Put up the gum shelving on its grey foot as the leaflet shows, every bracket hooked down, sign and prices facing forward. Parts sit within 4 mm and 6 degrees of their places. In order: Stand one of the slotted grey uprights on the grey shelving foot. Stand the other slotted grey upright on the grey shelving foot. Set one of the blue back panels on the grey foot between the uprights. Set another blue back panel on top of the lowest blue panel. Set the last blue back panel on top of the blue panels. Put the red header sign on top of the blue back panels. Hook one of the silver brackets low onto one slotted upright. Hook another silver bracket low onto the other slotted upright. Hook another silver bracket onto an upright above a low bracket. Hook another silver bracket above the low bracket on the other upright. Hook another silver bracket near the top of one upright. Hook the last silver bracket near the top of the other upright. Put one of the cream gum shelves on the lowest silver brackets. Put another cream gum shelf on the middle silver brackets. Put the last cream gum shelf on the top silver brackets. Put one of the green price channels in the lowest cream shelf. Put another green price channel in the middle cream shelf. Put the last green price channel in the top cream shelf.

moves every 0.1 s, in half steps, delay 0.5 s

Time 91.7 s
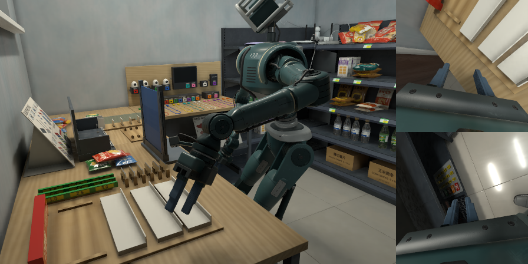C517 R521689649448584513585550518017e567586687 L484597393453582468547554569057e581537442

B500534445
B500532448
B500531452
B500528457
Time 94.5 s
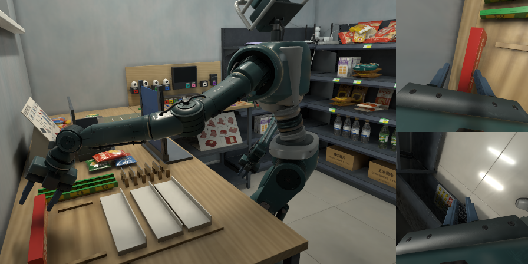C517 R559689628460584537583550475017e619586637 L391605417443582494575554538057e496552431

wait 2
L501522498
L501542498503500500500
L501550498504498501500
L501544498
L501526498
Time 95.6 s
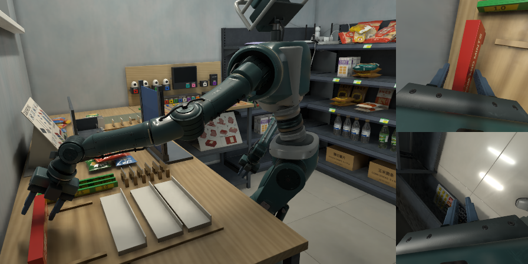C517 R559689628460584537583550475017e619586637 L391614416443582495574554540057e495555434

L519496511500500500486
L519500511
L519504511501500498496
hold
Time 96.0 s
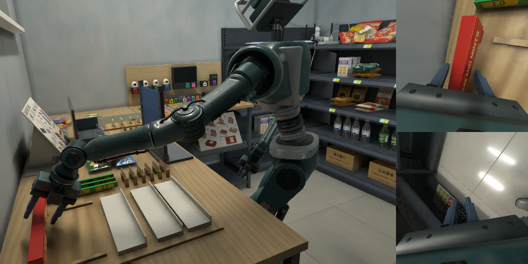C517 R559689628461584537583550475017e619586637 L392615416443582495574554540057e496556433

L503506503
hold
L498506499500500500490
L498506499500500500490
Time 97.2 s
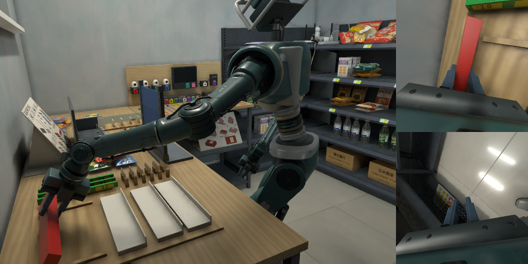C517 R559689628460584537583550475017e619586637 L397614419442582495574554540028e502552426

hold
L500474500
L500444500
L497422497497502500500
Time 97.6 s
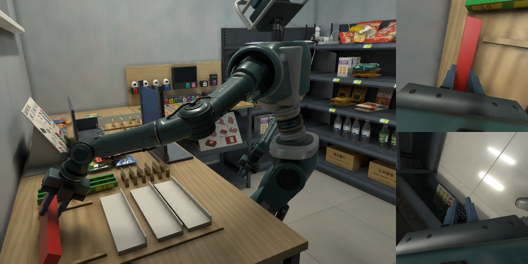C517 R559689628460584537583550475017e619586637 L397614419443582496574554540027e502552426

L498424499
L498438499
L502454501503498500500
L500476503
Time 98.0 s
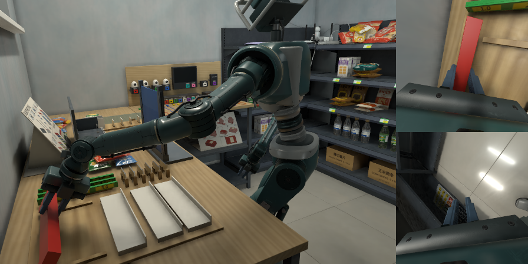C517 R559689628461584537583550475017e619586637 L397609419443582496574554540027e503549425

hold
hold
hold
hold
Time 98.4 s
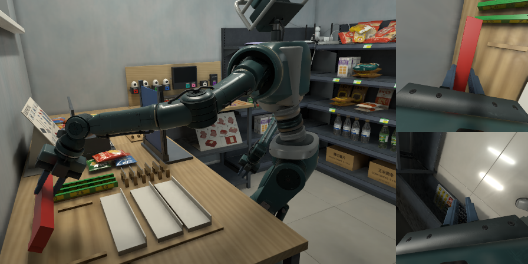C517 R559689628460584537583550475017e619586637 L397596419443582495574554539027e504544423

B500497503
B500491507
B500484512
L502496501 B500479516
B500474521
B500470524
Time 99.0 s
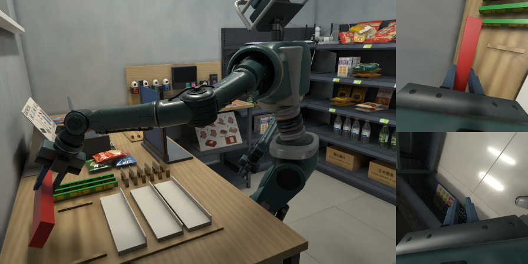C517 R559689628460584537583550475017e619586637 L397594419443582496574554540027e504543422

B500466526
B501465527
B501465528
B501466528
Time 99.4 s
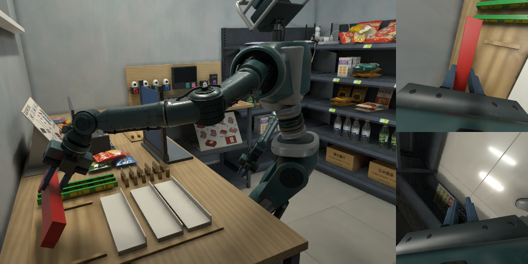C517 R558689633459584535584550478017e618586643 L403594418443582494573554543027e510543425

B500467526
B500470524
B500474521
L500500500499500498500 B500479518
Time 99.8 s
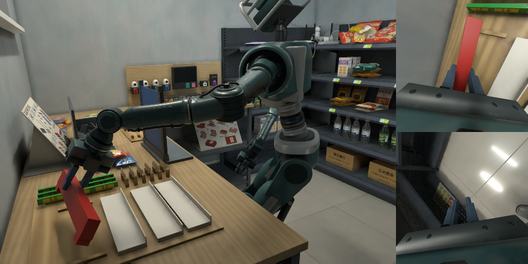C517 R556689645456584532585550485017e614586662 L421594418444582489569554549027e528543435

B500484513
B500490508
hold
hold
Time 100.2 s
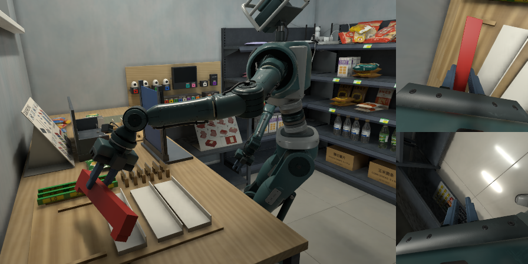C517 R553690655454584528586550492017e610586676 L435594418445582485565554554027e540543443

hold
E509498
E533494
E566488
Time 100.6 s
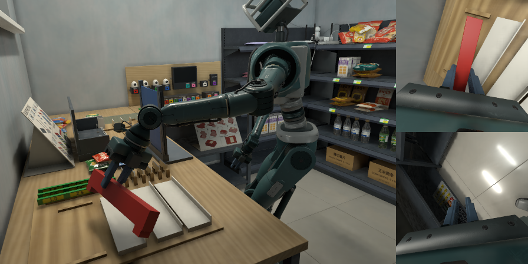C517 R551690659453584527587550495017e608586681 L442594419446582482563554556027e545543446

E600483
E624478
E636476
E632477
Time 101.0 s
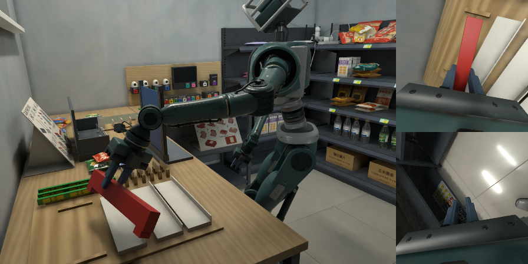C517 R551689659453584527587550495017e608586681 L442594418446582483563554556027e545543446

E614480
E583485
hold
hold
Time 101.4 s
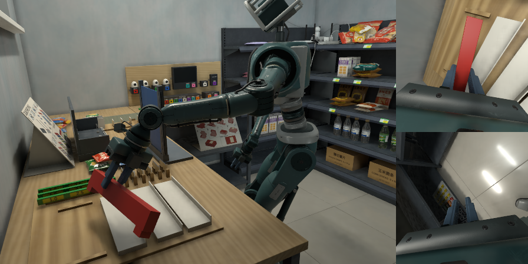C517 R551689659453584527587550495017e608586681 L442594418446582483563554556027e545543446

hold
hold
hold
hold
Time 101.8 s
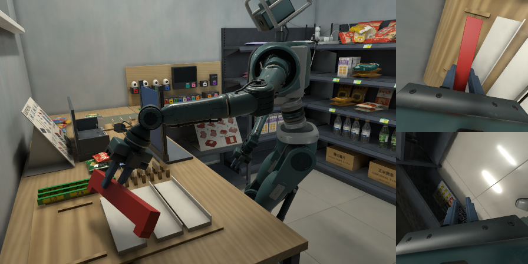C517 R551689659453584527587550495017e608586681 L442594418446582483563554556027e545543446

hold
L501478532508502496500
L501454563516504495500
L504436589523506494500
L508432601527508494500
L511428606530508492500
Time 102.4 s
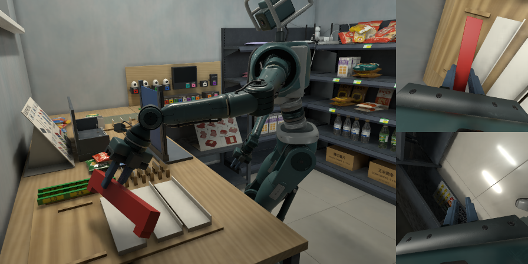C517 R551689659453584527587550495017e608586681 L442594418446582483563554556027e545543446

L515426607529508494500
L517426608528506496500
L521424609530506497500
L523426610531508495500
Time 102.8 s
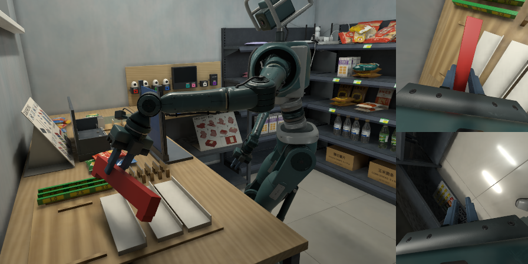C517 R551689659453584527587550495017e608586681 L443584433448585495567544560027e546539445

L523426610530508497500
L523426610530506497500
L523426608529506494500
L523426610530508492500
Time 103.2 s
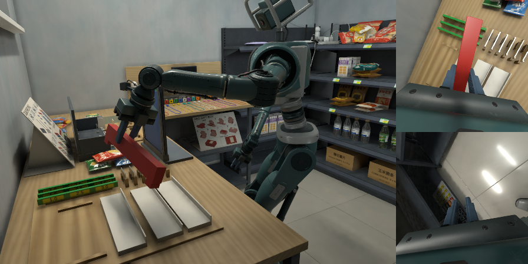C517 R551689659453584527587550495017e608586681 L446568455452586516571528564027e547536444

L523426610528508492500
L523428608524508491500
L521428609522510490500
L516432610516510488500
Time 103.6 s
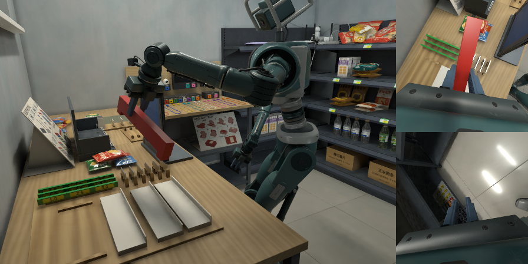C517 R551689659453584527587550495017e608586681 L451554476455583534575514565027e545536445

L514436611513508485500
L511440612509508484500
L507448613505508485500
L497460616498506485500e434456572
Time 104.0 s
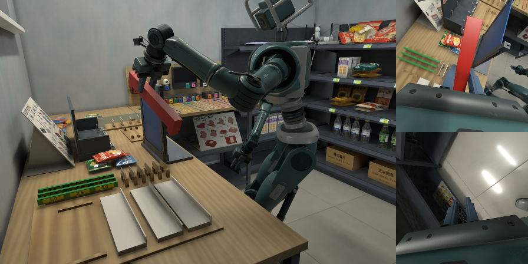C517 R551689659453584527587550495017e608586681 L457537501464576554579495561027e531541453

L490470618494506486500e441446574
Re500498500 L483484616489506488500e449442578
L475500616482506490500e453448592
L468514611475508494500e457450606
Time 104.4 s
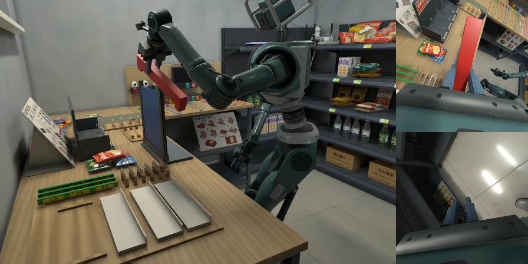C517 R551689659453584527587550495017e608586681 L460523525476575562582481555027e514538467

L462526608469510499500e469446608
L461538593461514503500e480444611
L460542575454516507500
L469536553460514507500
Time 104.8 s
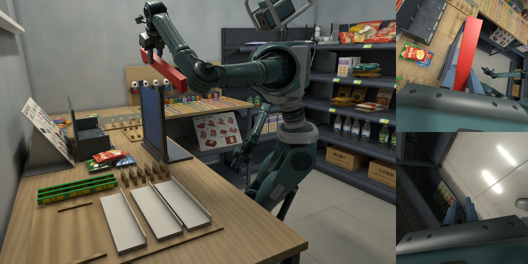C517 R551689659453584527587550495017e608586681 L459518548486580559582476552027e505529480

L480526531471510506500
L488516511484506503500
hold
hold
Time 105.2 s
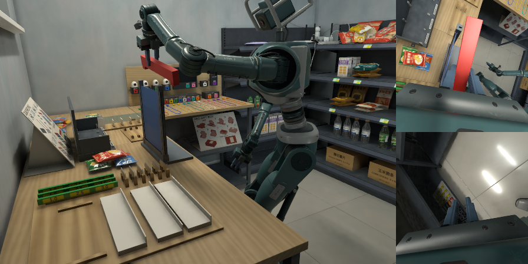C517 R551689659453584527587550495017e608586681 L451525572492593536586488549027e498514510

hold
L490500493501500498500
L476498488
L473496487501500498500
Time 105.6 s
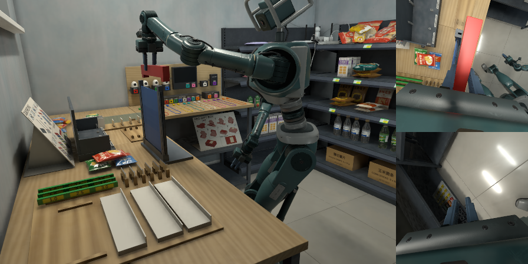C517 R551689659453584527587550495017e608586681 L447529579490598519589500545027e498511520

L476498488501500498500
L486504491
L494510498498500499500
L498512499
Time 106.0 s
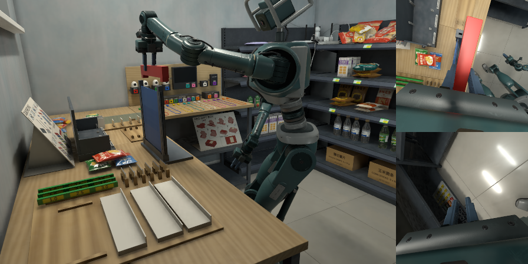C517 R551689659453584527587550495017e608586681 L446530578491598519589500545027e498511520

L500510500
L501508498498500499500
L500508500
L503506499
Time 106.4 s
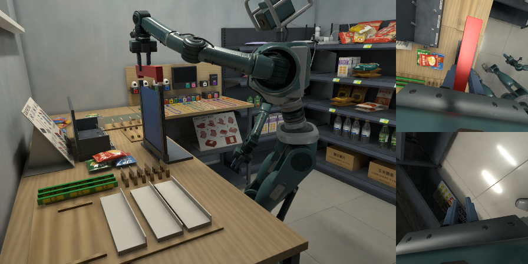C517 R551689659453584527587550495017e608586681 L441530576492598520589498545027e499509524

L504508495501500498500
L504508495501500498500
L503508497502500501500
L500512500
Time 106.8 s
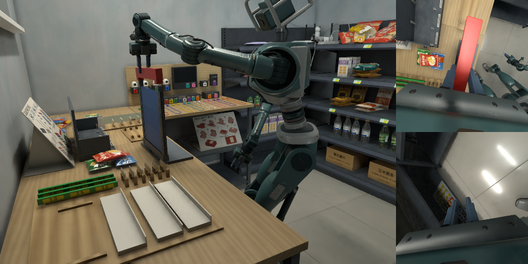C517 R551689659453584527587550495017e608586681 L441532576492598519589498545027e498511523

L497516501504500501500
hold
hold
L496500501
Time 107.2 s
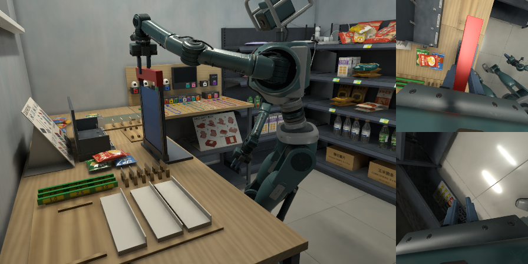C517 R551689659453584527587550495017e608586681 L441533575492598520589498545028e498512521

L497486501
L505476506
L516474509
L525484514
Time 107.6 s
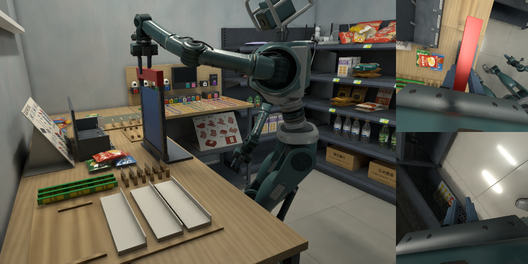C517 R551689659453584527586550495017e608586681 L442532576491597521589499545028e498512520

L527494515
L518500510
hold
hold
